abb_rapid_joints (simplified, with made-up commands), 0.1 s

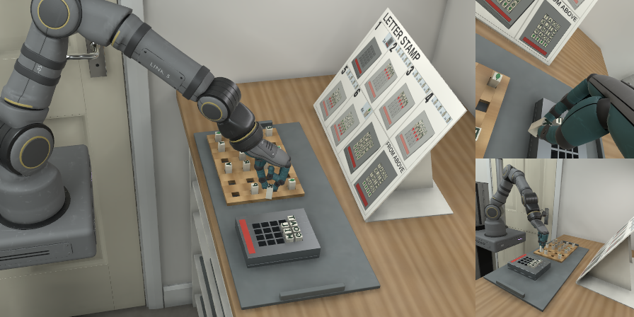R joints -38 24 -59 109 32 24 -12, 524 -113 90, -1 1 -100, 91 -42 -1, 2, tips 12 28 105, 14 47 106, 5 37 53. Torso joints 534. Base. Camera 232 -1017 913, 19 76 -63, 98 -22 3
MoveAbsJ [-37.7,23.7,-58.5,109.3,32.2,24.3,-12.4], v10, fine, tool0;
g_MoveTo 1.8;
Set_thumb [12.2,27.9,104.6];
Set_index [13.5,47.2,106.3];
Set_middle [5.4,37.5,53.1];
Set_torso [533.8];
Set_base [0.0,0.0,0.0];

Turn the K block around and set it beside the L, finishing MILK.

MoveAbsJ [-48.0,40.8,-73.8,103.7,31.1,33.1,16.8], v800, fine, tool0;
g_MoveTo 0.0;
Set_thumb [15.1,40.0,101.5];
Set_index [15.7,33.6,101.3];
Set_middle [5.4,37.5,52.9];
Set_base [0.2,0.0,0.0];
